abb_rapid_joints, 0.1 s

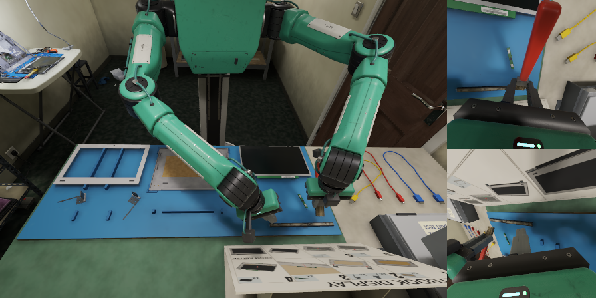R joints 76 4 -90 47 -71 55 -143, 752 96 75, 5 58 -81, -7 -81 -58, 0. L joints 92 26 -115 66 -86 78 28, 723 262 81, -4 20 -98, 20 96 19, 24. Torso joints 715. Base. Camera 989 -106 640, -68 12 -72, 13 99 5
T_ROB_R: MoveAbsJ [75.9,4.4,-89.9,46.8,-71.4,54.8,-143.2], vmax, fine, tool0;
T_ROB_R: g_MoveTo 0.0;
T_ROB_L: MoveAbsJ [92.1,26.2,-115.3,65.7,-85.7,77.6,27.8], vmax, fine, tool0;
T_ROB_L: g_MoveTo 23.9;
Set_torso [714.6];
Set_base [0.0,0.0,0.0];

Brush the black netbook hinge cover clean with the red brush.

T_ROB_R: g_MoveTo 1.2;
T_ROB_L: MoveAbsJ [90.6,27.2,-112.8,61.8,-84.2,76.4,6.6], vmax, fine, tool0;
T_ROB_L: g_MoveTo 0.0;
Set_base [0.1,0.0,0.0];
